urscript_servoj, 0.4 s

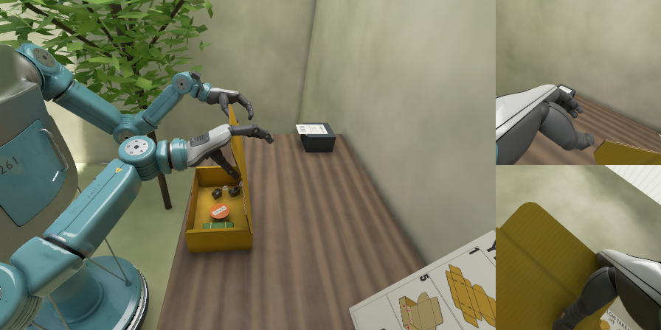R joints 72 23 -68 99 -17 -59 75, 679 -36 247, 78 15 -60, 59 11 80, 96, tips 15 -12 123, 21 106 124, 4 107 125. L joints 40 13 6 102 28 -67 58, 665 253 201, 52 -70 -50, -80 -59 0, 44, tips 15 -17 125, 21 -76 126, 4 -76 125. Torso joints 243. Base. Camera 661 -483 562, 3 80 -60, 100 -2 1
servoj([1.2548, 0.4086, -1.1953, 1.7362, -0.2948, -1.0258, 1.3159]) # right
rq_move(0) # right
set_thumb([0.015, -0.012, 0.123]) # right
set_index([0.021, 0.106, 0.124]) # right
set_middle([0.004, 0.107, 0.125]) # right
servoj([0.6936, 0.2289, 0.1009, 1.7798, 0.4832, -1.1756, 1.0076]) # left
rq_move(138) # left
set_thumb([0.015, -0.017, 0.125]) # left
set_index([0.021, -0.076, 0.126]) # left
set_middle([0.004, -0.076, 0.125]) # left
set_torso([0.243])
set_base([0.000, 0.000, 0.0000])

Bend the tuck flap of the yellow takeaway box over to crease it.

servoj([1.0603, 0.3922, -1.2335, 1.6506, -0.9206, -0.9485, 1.6870]) # right
servoj([0.6938, 0.2286, 0.1006, 1.7797, 0.4822, -1.1755, 1.0079]) # left
